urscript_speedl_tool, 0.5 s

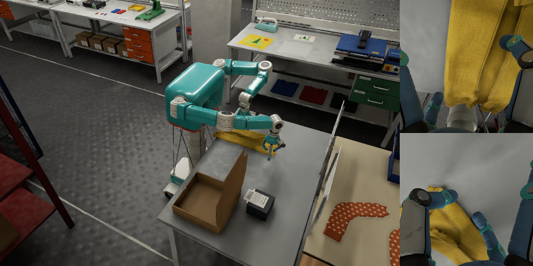R 390 1228 1231, -1 100 0, -96 -1 27, 30, tips 0 -23 122, 94 0 111, 0 20 121, -95 0 110. L 259 1254 1508, -1 100 1, 48 2 -88, 103, tips 0 58 123, 96 0 109, 0 -58 123, -96 0 109. Base. Camera 2131, -2 66 75, 100 3 0

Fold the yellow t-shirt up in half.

speedl(in_tool([-0.007, -0.001, 0.012, 0.01, 0.00, 0.37]), a=5) # right
rq_move(178) # right
set_thumb([0.000, 0.000, 0.000]) # right
set_index([-0.002, 0.000, 0.002]) # right
set_middle([0.000, 0.000, 0.000]) # right
set_ring([-0.003, 0.000, -0.001]) # right
speedl(in_tool([0.114, 0.042, -0.010, 0.00, 0.00, -0.18]), a=5) # left
rq_move(113) # left
set_thumb([0.000, -0.020, 0.000]) # left
set_index([0.000, 0.000, 0.000]) # left
set_middle([0.000, 0.033, 0.000]) # left
set_ring([0.000, 0.000, 0.000]) # left
set_base([0.000, 0.000, 0.000])
